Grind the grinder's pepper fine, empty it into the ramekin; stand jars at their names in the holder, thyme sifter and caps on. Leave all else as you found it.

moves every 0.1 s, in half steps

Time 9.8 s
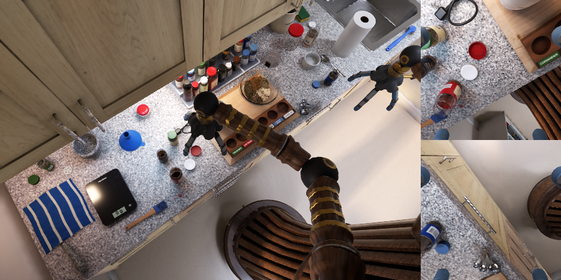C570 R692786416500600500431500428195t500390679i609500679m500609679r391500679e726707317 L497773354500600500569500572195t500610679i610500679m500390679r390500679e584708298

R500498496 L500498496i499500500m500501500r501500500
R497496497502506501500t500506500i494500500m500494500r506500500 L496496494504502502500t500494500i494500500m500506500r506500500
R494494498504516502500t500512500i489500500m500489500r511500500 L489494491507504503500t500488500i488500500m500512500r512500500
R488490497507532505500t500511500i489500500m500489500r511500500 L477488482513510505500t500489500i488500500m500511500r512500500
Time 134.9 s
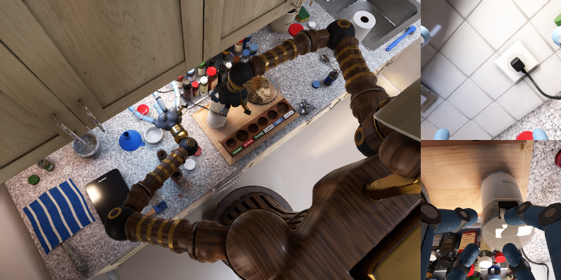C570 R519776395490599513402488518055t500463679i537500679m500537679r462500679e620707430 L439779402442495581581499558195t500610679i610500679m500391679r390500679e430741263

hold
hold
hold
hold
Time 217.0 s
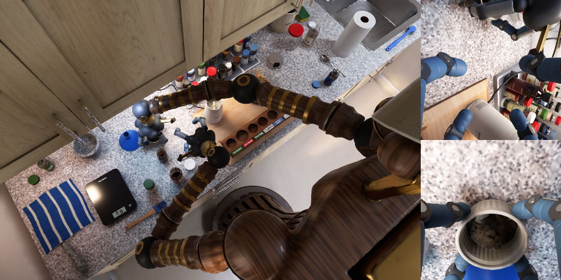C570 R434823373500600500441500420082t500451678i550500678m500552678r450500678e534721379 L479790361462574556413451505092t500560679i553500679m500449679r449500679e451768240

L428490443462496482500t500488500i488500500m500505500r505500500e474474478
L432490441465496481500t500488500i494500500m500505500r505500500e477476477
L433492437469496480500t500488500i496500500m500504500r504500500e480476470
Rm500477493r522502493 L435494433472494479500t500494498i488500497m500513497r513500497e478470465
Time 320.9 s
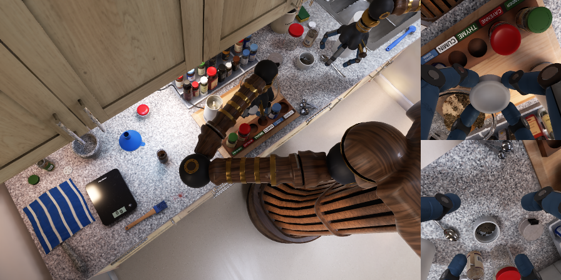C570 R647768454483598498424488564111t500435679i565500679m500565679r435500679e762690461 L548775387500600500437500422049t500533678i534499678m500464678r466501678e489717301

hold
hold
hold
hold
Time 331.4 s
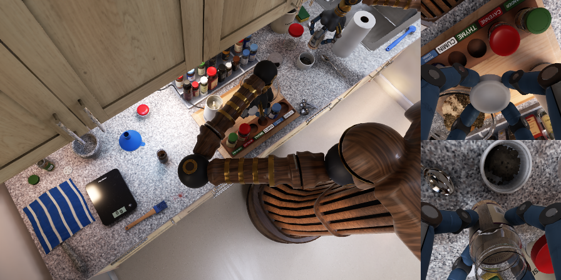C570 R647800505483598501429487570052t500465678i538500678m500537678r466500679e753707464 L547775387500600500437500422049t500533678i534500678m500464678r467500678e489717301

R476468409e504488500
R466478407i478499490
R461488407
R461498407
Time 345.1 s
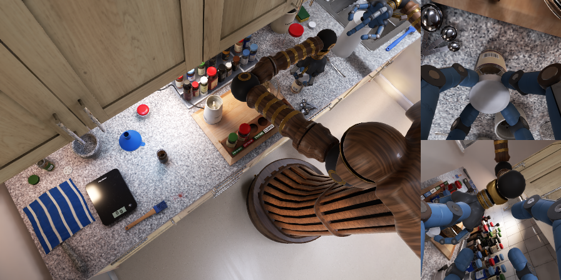C570 R666745475419500441443473578079t500451679i550500679m500549679r450500679e772746424 L620800446502600502401502490049t500533678i535499679m501464678r467500678e534725384

L497504497
L498504495499500502500
L498504495
L498504495
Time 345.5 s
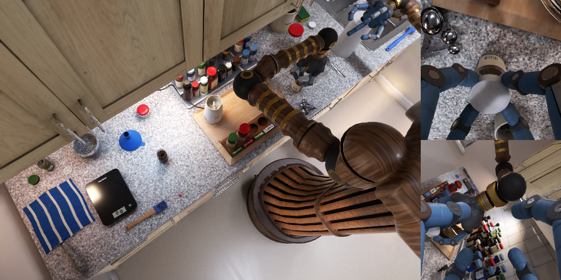C570 R666745475419500441443473578079t500451679i550500679m500549679r450500679e772746424 L620800446500600500401500489049t500533678i534499679m501464678r467500678e535725385

hold
hold
L500506496500502500500t499484493i478501490m499523490r527500486
L500506496500506500500t499475486i465501480m499536480r539500475
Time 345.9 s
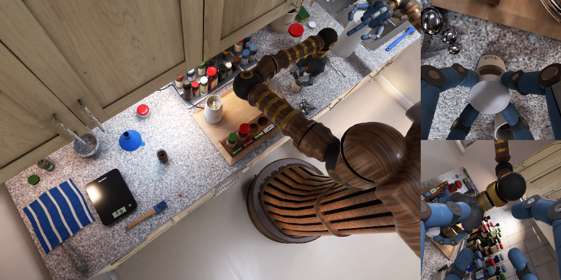C570 R666745475419500441443473578079t500451679i550500679m500549679r450500679e772746424 L620800446501600500401501490049t500532678i534499679m501464678r467500678e535725385

L498508495500522500500t499471484i460501476m499541476r544500470
L498510495500540500500t499471483i459501475e503488508
L500510496500562500500t499472484m499541476e502478512
L500510496500582500500t499472484e503474514
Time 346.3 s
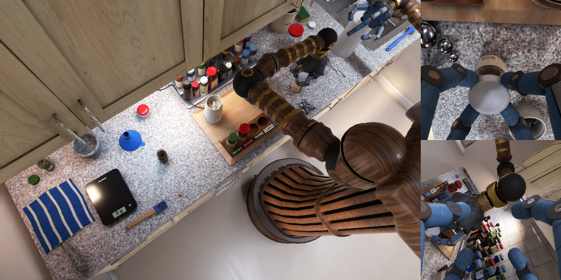C570 R666745475419500441443473578079t500451679i550500679m500549679r450500679e772746424 L620800446501600500402501518048t500531677i534499678m500464677r468500677e535722386

L497510497502592501500e502474512
L497512497502596501500e502476510
L498510495500598500500e504478510
L497512497500600500500e504480510
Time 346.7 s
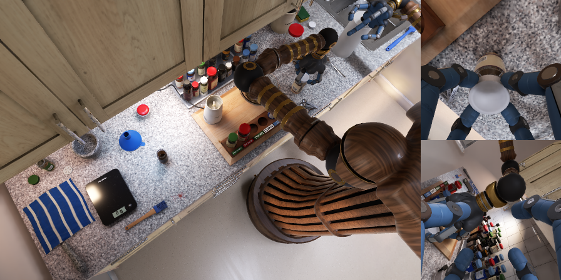C570 R666745475419500441443473578079t500451679i550500679m500549679r450500679e772746424 L621801446500600499437501578048t500531677i534499678m500464677r468500677e535716388

L497512497500600500500e502478510
L498512495501598498500t499472484i460502476m501541475e501480507
L497510497501592498500t499472484r543499470e503480508
L497506497500584500500t499472484m501541476
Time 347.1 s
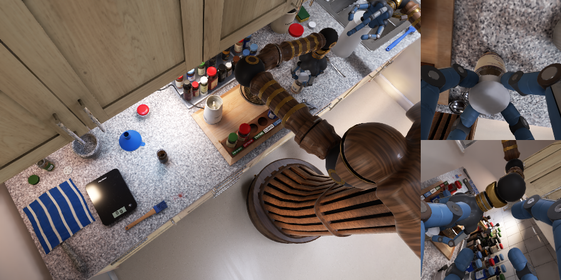C570 R666745475419500441443473578079t500451679i550500679m500549679r450500679e772746424 L621801446500600499504501600048t500531677i534499678m500464677r468500677e535710390

L497498497500566500500t499472484m501541476
L498488495501546498500t499472484
L500480496501526498500t499472484r543500470
L500474496t499472484
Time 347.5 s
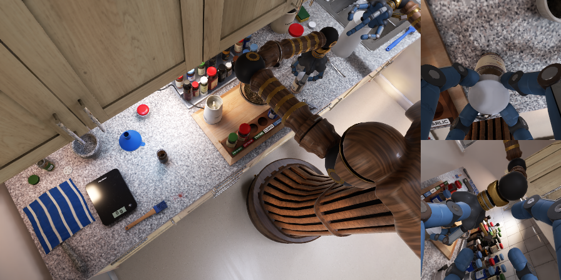C570 R665745475419500441443473578079t500451679i550500679m500549679r450500679e772746424 L620799446500600499540501592048t500532677i535500679m502464677r469499677e534707391

L500476496t499472484i459500476
L499484497t499472484m498541476
L499492497t499472484i459499476r543502470
Lt499472484
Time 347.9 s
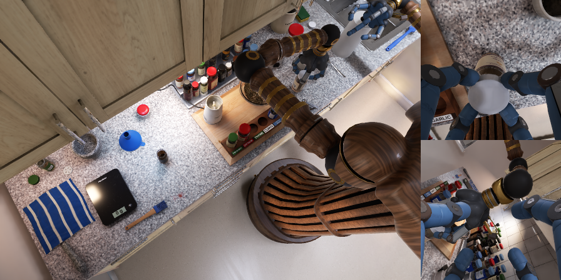C570 R666745475419500441443473578079t500451679i550500679m500549679r450500679e772746424 L620795446500600499541501591048t500532677i535500679m502464677r469498676e534705391

Lt499472484
Lt499472484
Lt499472484
R496498494 L498496495501496498500t499472484
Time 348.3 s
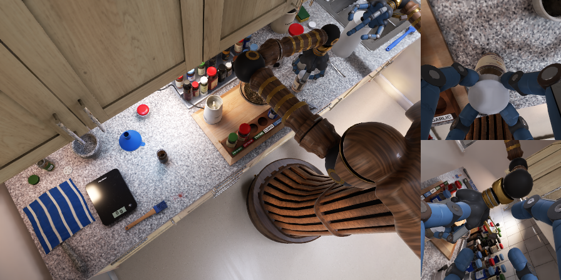C570 R666745475419500441443473578079t500451679i550500679m500549679r450500679e772746424 L620795446500600499540501592048t500532677i535500679m502464677r469499676e534705391

R493498491 L497492492504488495500t499472484e485500489
R486498487498500499500 L489486489507472490500t499472484i459499475e469504476
R479498482497500497500 L485478485507458483500t499472484e454514461
R474500478497500497500 L480474481508446477500t499472484r543502470e441526444
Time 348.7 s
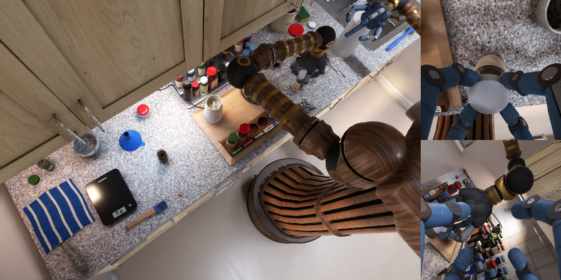C570 R662745473419500441443475578079t500451679i550500679m500549679r450500679e772747424 L618792444509599505517494598048t500532677i535500679m502464677r469499676e527706385

R472500475497500497500 L477472477507438473500t499472484e436536431
R470500474495500496500 L475470476506434470500t499472484e436546421
R470500474494500498500 L477468477503434467500t499472484e441552414
R472500475494500498500 L477470477500434463500t499472484e448558408
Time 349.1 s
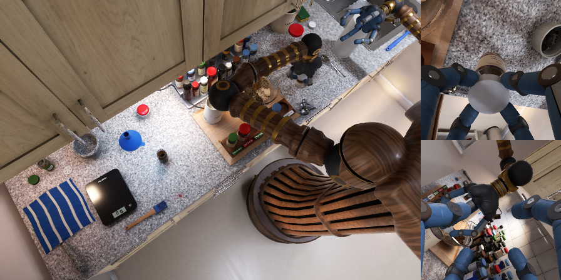C570 R656745468419500441442480579079t500451679i550500679m500549679r450500679e771748423 L614785440527595518466492594048t500532677i535499679m501464677r469500676e513715368

R472502475495500496500 L476470479497436462500t499472484
R470500474497500497500e497502503 L477470477493438460500t499472484
R470500474497500497500e497502503 L477470477491438459500t499472484
R469500476495500496500e494504504 L477470477488440456500t499472484
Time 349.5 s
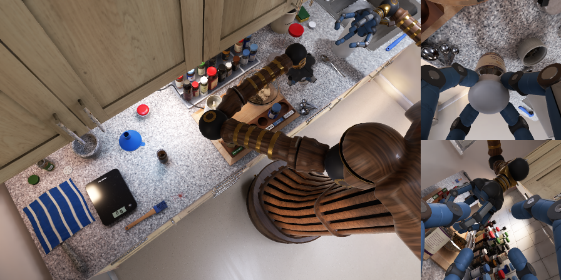C570 R650746463419500441442483579079t500451679i550500679m500549679r450500679e771749423 L610780437541587528430510571048t500532677i535499679m501464677r469500676e504729347

R471500477494500498500e492506503 L477470477487444453500t499472484
R472500475496500498500e494504504 L477472477484446452500t499472484
R472502475497502497500 L477472477482448451500t499472484r543501469
R470500474495500496500 L477470477478452449500t499472484
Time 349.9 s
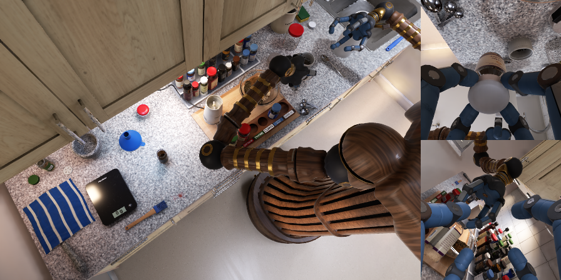C570 R643746458419500441442488580079t500451679i550500679m500549679r450500679e770750422 L605772432557571540418549529048t500532677i535499679m501464677r469500676e505746324

R469500476495500496500 L478470480476454449500t499472484
R469500476495500496500 L478472480475456446500t499472484
R472500475 L477472477473458445500t499472484
R472500475496500498500e493502506 L477472477470462442500t499472484
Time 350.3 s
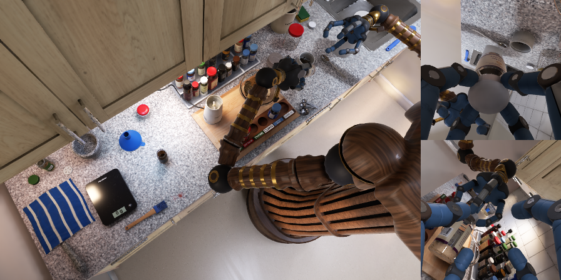C570 R636747453419500441441492580079t500451679i550500679m500549679r450500679e769751423 L600765428568554549442581492048t500532677i535499679m501464677r469500676e514761305

R470500474495500496500 L479472478470466442500t499472484
R470500474495500496500 L478472480469470441500t499472484e546542443
R472500475495500496500 L478472480467474440500t499472484
R473500477 L476472479465476439500t499472484
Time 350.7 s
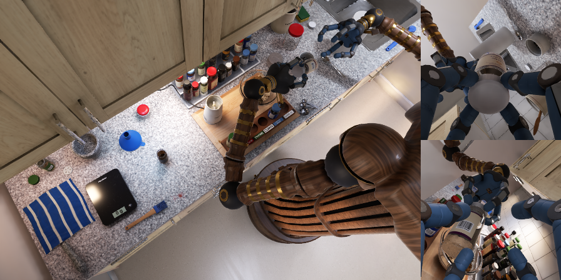C570 R630747449419500441441497580079t500451679i550500679m500549679r450500679e767752424 L596758425576534555488591461048t500532677i535499679m501464677r469500676e525771291

R474500480496502498500 L479472478465480439500t499472484
R481500483496502498500 L479472478464484437500t499472484
R488500486 L479472478464488437500t499472484e542522468
L482474481466492442500t499472484
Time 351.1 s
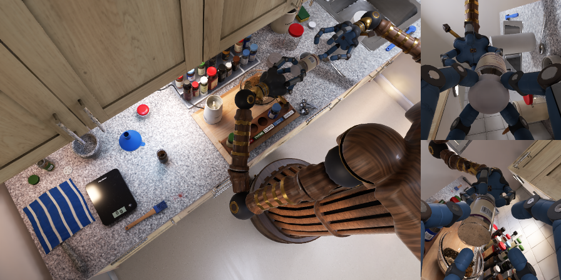C570 R626747446419500441441499581079t500451679i550500679m500549679r450500679e766753424 L592753421580515558529575441048t500532677i535499679m501464677r469500676e536778282

L483478484472494449500t499472484
R499498497 L488484486480496461500t499472484
L491488490485498474500t499472484
L496492494492500488500t499472484
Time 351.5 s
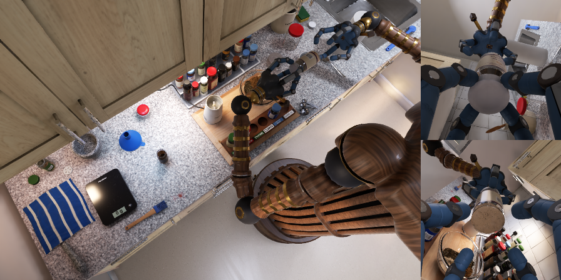C570 R626747446419500441441499581079t500451679i550500679m500549679r450500679e766753424 L589748419580501559551550430048t500532677i535499679m501464677r469500676e541780278

Lt499472484
Lt499472484
Lt499472484
Lt499472484
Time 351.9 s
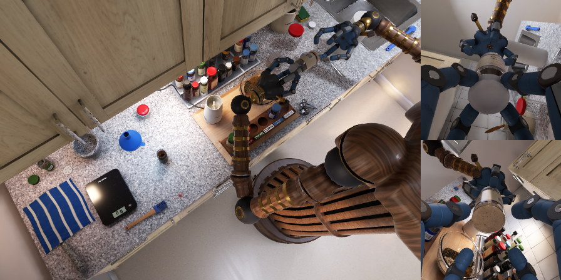C570 R626747446419500441441499581079t500451679i550500679m500549679r450500679e766753424 L589748419581501559551550430048t500532677i535499679m501464677r469500676e541780278

L500498496501500498500t499472484
Lt499472484
R494500493 Lt499472484
R488500488 Lt499472484
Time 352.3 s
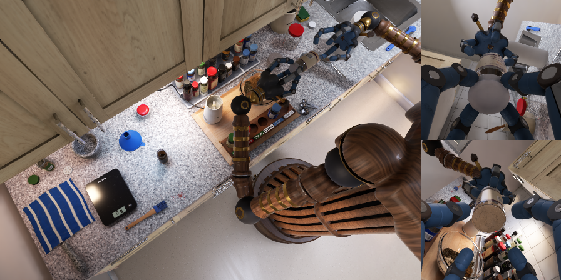C570 R625747445419500441441499581079t500451679i550500679m500549679r450500679e766753424 L589748419581500559551550430048t500532677i535499679m501464677r469500676e541780278

R476500479e492498514 Lt499472484
R466500472e488500517 Lt499472484
R458500467e481508514 Lt499472484
R456500466 Lt499472484m500540476
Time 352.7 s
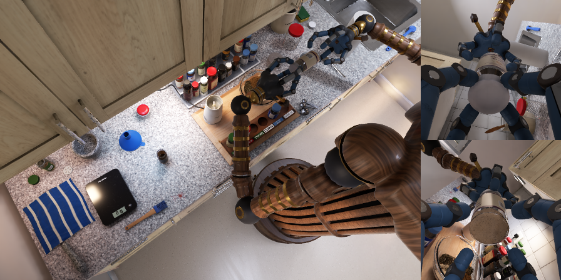C570 R617748440419500441441499581079t500451679i550500679m500549679r450500679e763754427 L589748419581500559551550430048t500532677i535499679m501464677r469500676e541781278

R459502468 Lt499472484
R466502472 Lt499472484
R476500481 Lt499473484
R487498486 Lt499473484
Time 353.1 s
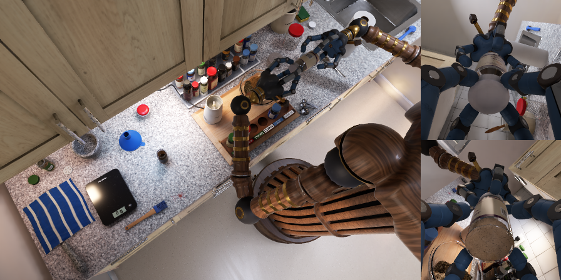C570 R610748435419500441441499581079t500451679i550500679m500549679r450500679e760756428 L588748418581500559551550430048t500532677i535499679m502464677r469500676e541780278

R495498491 Lt499472484
Lt499473485
Ri499500500m500499500 Lt499473485
Rt500504500i495500500m500494500r505500500 Lt499473485
Lt499473485
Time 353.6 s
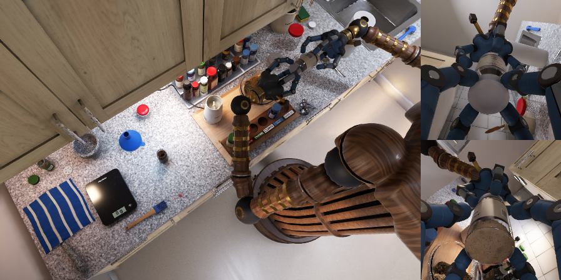C570 R610748435419500441441499581074t500453679i547500679m500546679r452500679e759757428 L589748418581500559551550430048t500532677i535499679m502464677r469499676e541780278

Rt500504500i495500500m500494500r505500500 Lt499473485
Rt500504500i495500500m500494500r505500500 Lt499473485
Rt500504500i495500500m500494500r505500500 Lt499473485i459499475
Rt500504500i495500500m500494500r505500500 Lt499473485
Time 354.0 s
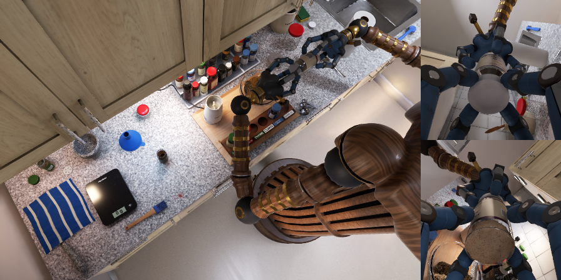C570 R610748435419500441441499581061t500458679i541500679m500539679r458500679e759757428 L588748418581500559551550430048t500531677i535499679m502464677r469500676e541780278

Rt500504500i495500500m500494500r505500500 Lt499473485
Rt500504500i495500500m500494500r505500500 Lt499473485
Rt500504500i495500500m500499499r505500500 Lt499473485
Rt500499500i495500500m500500499r500500499 Lt499473485
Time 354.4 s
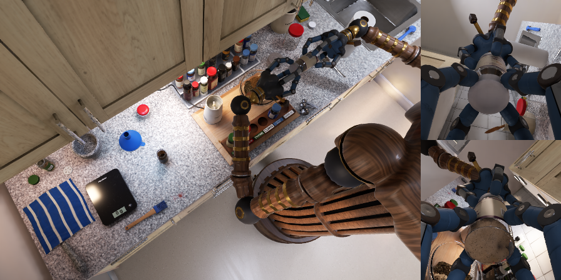C570 R610748435419500441441499581056t500461679i536500679m500537680r462500679e759757428 L588748418581500559551550430048t500531677i535499679m502464677r469500676e541780278

Rt500506497i491500496m500488495r510500496 Lt499473485
Rt500519492i474500487m500470486r527500487 Lt499473485
Rt500530485i460500475m500457475r542500476 Lt499473485
Rt500531483i457500472m500455471r544500473 Lt499473485
